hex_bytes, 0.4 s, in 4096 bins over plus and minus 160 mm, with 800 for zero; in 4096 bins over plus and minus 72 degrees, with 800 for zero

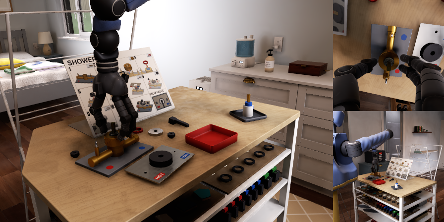R -170 331 788, -1 100 0, 85 0 -53, 59, tips 0 -41 177, 15 40 178, -15 40 178. Camera 420, -1 33 94, 100 4 0

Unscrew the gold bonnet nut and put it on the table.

8058007F9801808CCC9CF800800800800800800800800800
